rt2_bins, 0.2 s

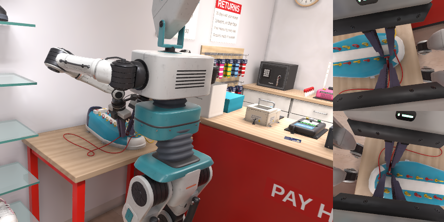R 357 -38 845, 12 28 -95, 98 10 16, 20. L 352 16 842, 18 -29 -94, -98 -10 -16, 7. Base. Camera -769 788 1357, 70 -67 -26, -67 -74 10

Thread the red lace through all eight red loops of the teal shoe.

0 128 128 128 128 128 128 215 128 125 128 128 128 128 255 128 128 128
